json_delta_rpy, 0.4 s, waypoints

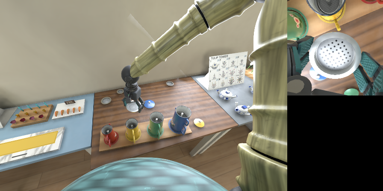R 557 45 970, 1 0 -100, 50 87 0, 91. Base. Camera 131 -3 1489, 70 -2 -71, -3 -100 0

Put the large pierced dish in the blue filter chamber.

{"arm": {"position": {"x": -28.4, "y": -133.5, "z": 38.9}, "rotation": {"roll": -0.4, "pitch": 0.3, "yaw": 0.0}, "grip": 0.72}}
